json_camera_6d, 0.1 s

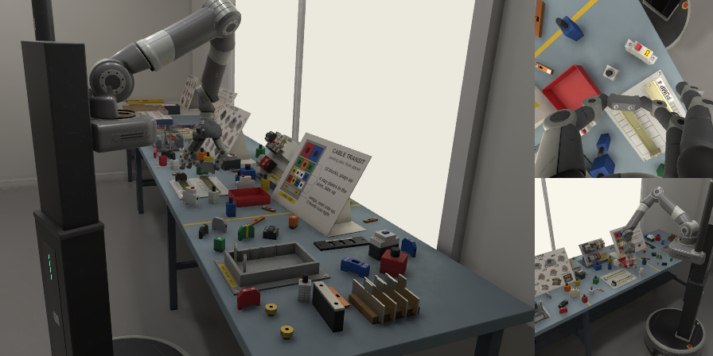R -234 -51 1769, -1 99 10, -96 -3 27, 49, tips 0 -37 175, 30 94 176, 0 36 178, -30 94 177. Base. Camera 608, 3 -96 -29
{"arm": {"position": [-0.234, -0.051, 1.769], "rotation": [-0.269, 0.096, -0.958, -0.963, -0.033, 0.267], "gripper": 0.049, "thumb": [0.000, -0.037, 0.175], "index": [0.030, 0.094, 0.176], "middle": [0.000, 0.036, 0.178], "ring": [-0.030, 0.094, 0.177]}, "base": [0.000, 0.000, 0.000]}

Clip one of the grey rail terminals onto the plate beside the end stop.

{"arm": {"position": [-0.273, -0.067, 1.815], "rotation": [-0.069, 0.117, -0.991, -0.997, 0.027, 0.072], "gripper": 0.034, "thumb": [0.000, -0.009, 0.166], "index": [0.030, 0.094, 0.176], "middle": [0.000, -0.008, 0.160], "ring": [-0.030, 0.095, 0.176]}, "base": [0.000, 0.000, 0.000]}
